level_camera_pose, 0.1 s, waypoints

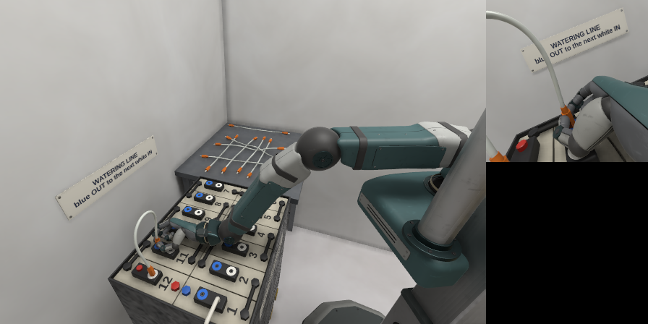R -272 586 452, -79 36 -49, -58 -17 80, 0, tips 21 37 104, 18 58 109, 7 45 62. Base. Camera 1479, 0 54 84, 100 1 0
R432647363421536451442483580000t500500500i500500500m500500500 B500500500

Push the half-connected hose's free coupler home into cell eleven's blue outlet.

R432647363421537451443483580000t500497501i499502500
